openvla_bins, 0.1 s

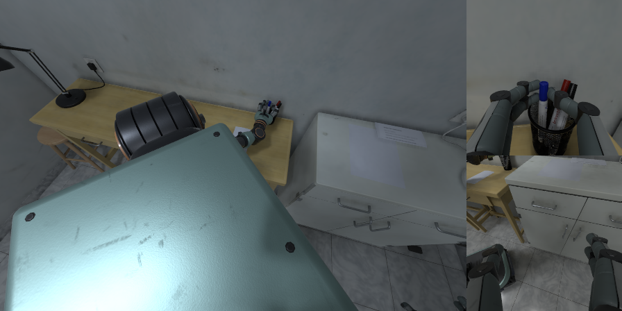R 549 411 448, -3 -38 92, 100 -7 0, 126, tips 0 -75 146, 12 74 147, -12 74 147. L 192 -269 878, 39 -77 51, 92 34 -18, 7, tips 0 11 144, 12 -13 146, -12 -13 146. Camera 741, 0 -51 -86

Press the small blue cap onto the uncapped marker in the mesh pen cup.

128 128 128 128 128 128 255 128 128 128 128 128 128 128 128 128 128 128 128 127 127 128 0 128 128 128 128 128 128 128 128 128
